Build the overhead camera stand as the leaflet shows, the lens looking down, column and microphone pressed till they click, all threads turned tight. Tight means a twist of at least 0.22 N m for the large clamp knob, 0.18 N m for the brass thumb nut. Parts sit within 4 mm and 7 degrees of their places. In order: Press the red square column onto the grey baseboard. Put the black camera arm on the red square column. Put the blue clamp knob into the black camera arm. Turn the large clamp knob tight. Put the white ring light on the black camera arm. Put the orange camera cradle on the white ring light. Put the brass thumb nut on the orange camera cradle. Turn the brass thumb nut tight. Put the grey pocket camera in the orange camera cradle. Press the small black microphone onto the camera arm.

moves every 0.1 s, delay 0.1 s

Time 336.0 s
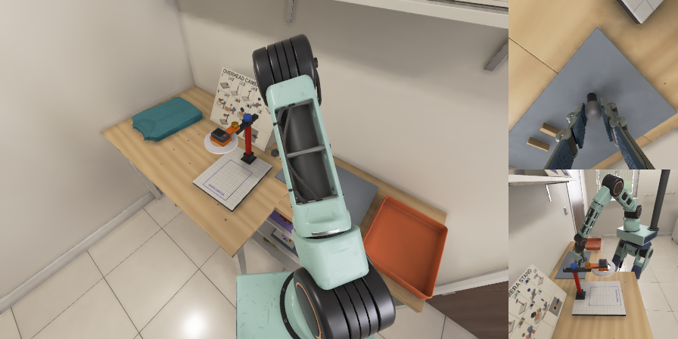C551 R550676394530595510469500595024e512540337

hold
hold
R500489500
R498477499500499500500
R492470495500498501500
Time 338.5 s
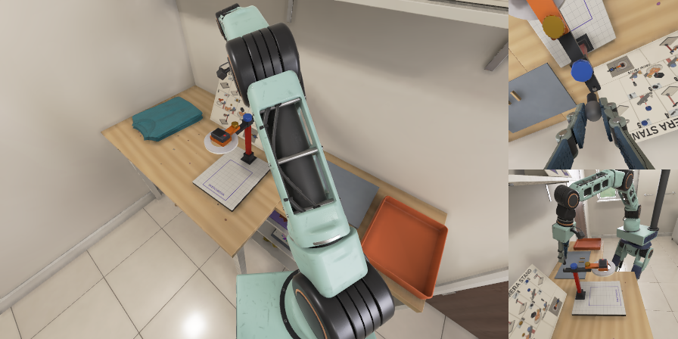C551 R499610428525595520435501576024e502535329

hold
hold
hold
R499506500499500500500
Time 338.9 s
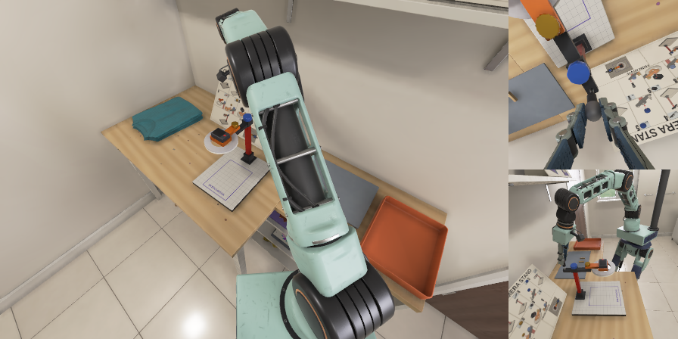C551 R499611429524595521434500575024e502535330

R498511500
R498513501
R499510500500500501500
R500506500
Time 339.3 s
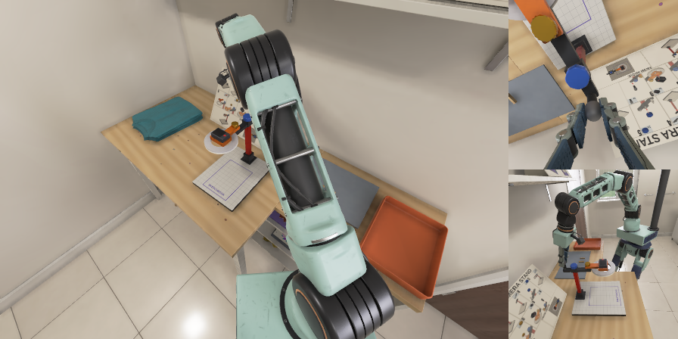C551 R498615429525595520434501575024e502537331

hold
hold
R500505500
R501509500
R501512501
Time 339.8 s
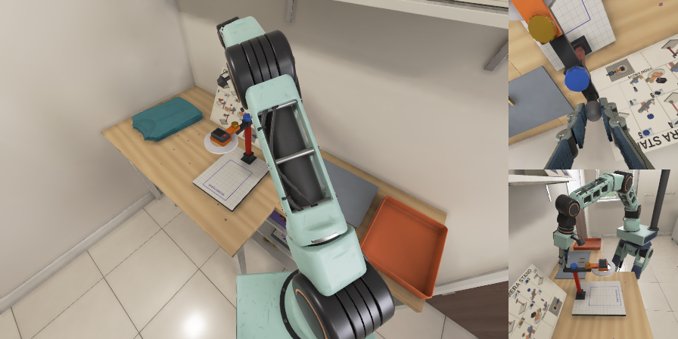C551 R498616430524595521434500575024e502537331

R502515501
R502516501
hold
R501515501
hold
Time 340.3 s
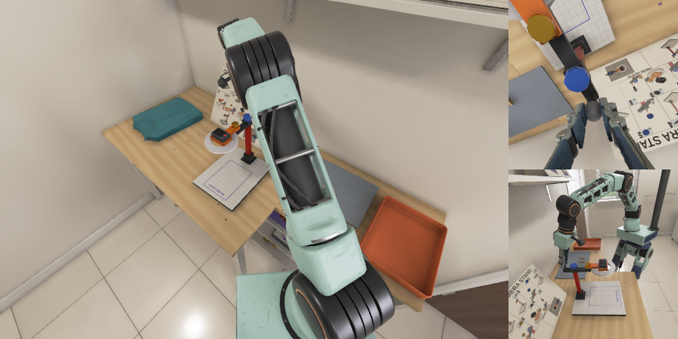C551 R498617431524595521434500575024e502537332

hold
R501511500
R501507500
R500503500
R500500500
R500499499
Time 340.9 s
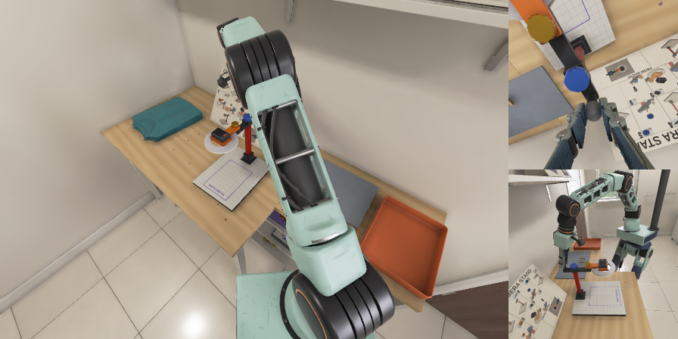C551 R498616430524595521434500575024e502537331

hold
hold
hold
R500500500499500500515
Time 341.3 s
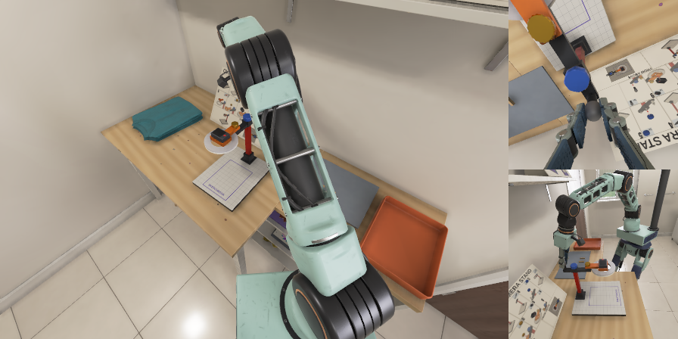C551 R498616429524595521434500575024e502536331

hold
hold
hold
R500499500
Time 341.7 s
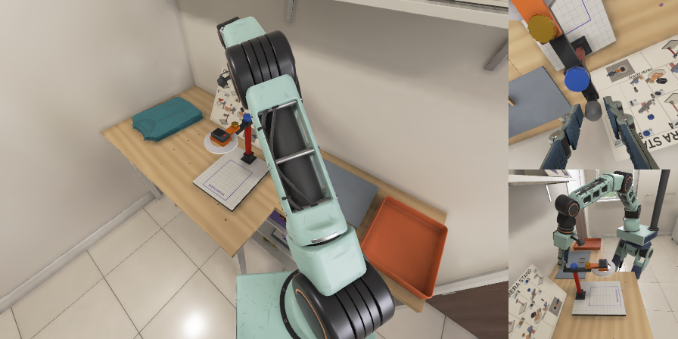C551 R498616430524595520434501575039e502537331

R500489500
R500479499
R499477497
R496481495500500500521
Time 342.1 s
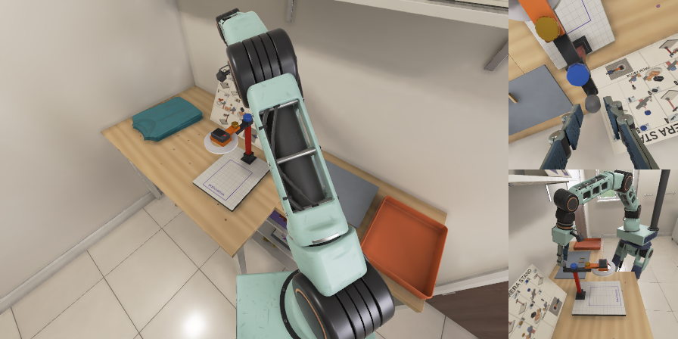C551 R498611429524595520434500575039e502536331

R489484488
R483484482
R483484482
R489487487
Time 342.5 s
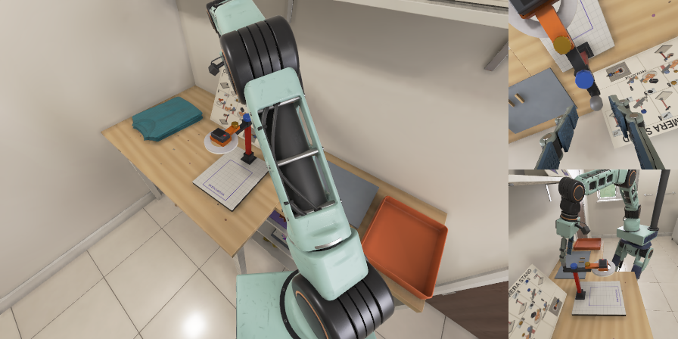C551 R493603424523595520434500575060e501531326

R495493494
hold
hold
hold
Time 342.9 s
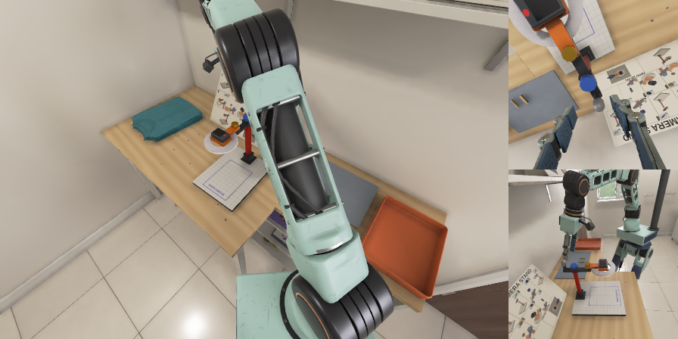C551 R491600421524595520434501575060e500529323

hold
hold
hold
hold
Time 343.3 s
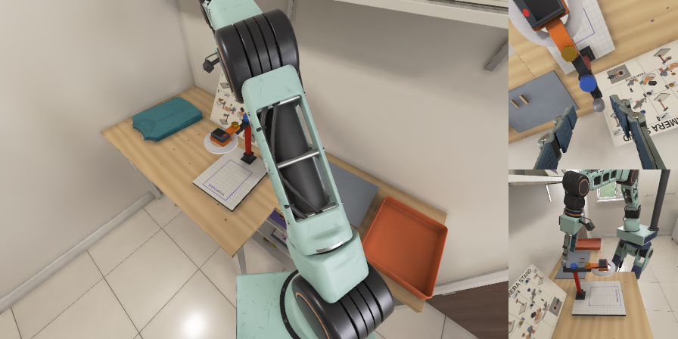C551 R491600421524595520434501575060e500529323

hold
hold
hold
hold
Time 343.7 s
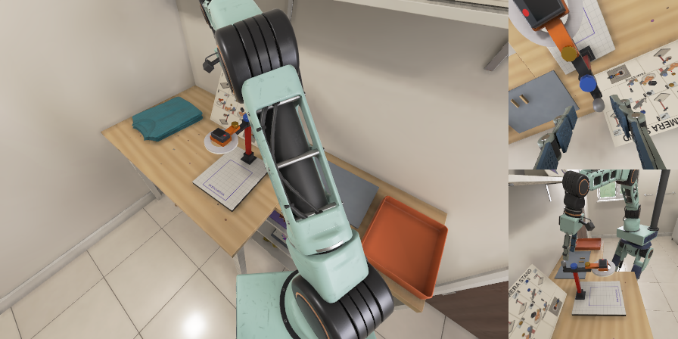C551 R491600421524595520434501575060e500529323

done
